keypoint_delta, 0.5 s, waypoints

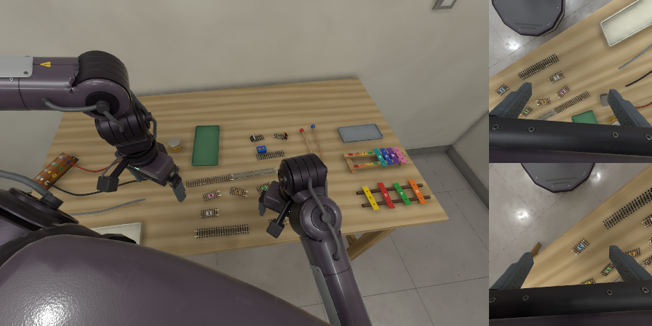R 100 575 233, 0 100 0, -90 0 44, 110. L -198 507 292, 1 100 0, -89 1 45, 110. Camera 774, 0 82 58, 100 0 0

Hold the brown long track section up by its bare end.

R500500500500501499500500500 L495621617576509544473488437
